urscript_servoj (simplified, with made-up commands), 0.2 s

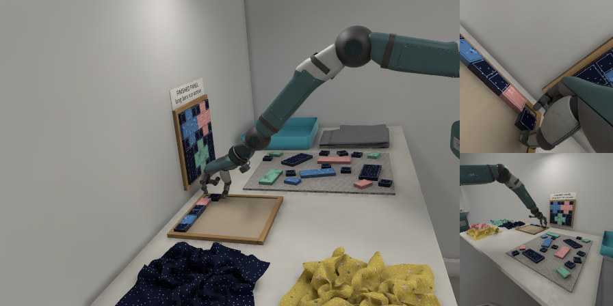R joints 24 67 70 -6 -5, 750 -300 31, 18 -14 -97, 92 -34 21, 26, tips 15 19 124, 15 77 126, 6 44 73. Torso joints 664. Base. Camera 685 837 518, 0 -95 -30, -99 3 -10
servoj([0.4262, 1.1751, 1.2133, -0.1103, -0.0910])
rq_move(185)
set_thumb([0.015, 0.019, 0.124])
set_index([0.015, 0.077, 0.126])
set_middle([0.006, 0.044, 0.073])
set_torso([0.664])
set_base([0.000, 0.000, 0.0000])

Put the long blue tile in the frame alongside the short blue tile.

servoj([0.4260, 1.1716, 1.2537, -0.2132, -0.0876])
set_thumb([0.014, 0.019, 0.124])
set_index([0.015, 0.075, 0.126])
set_base([0.000, 0.000, -0.0004])
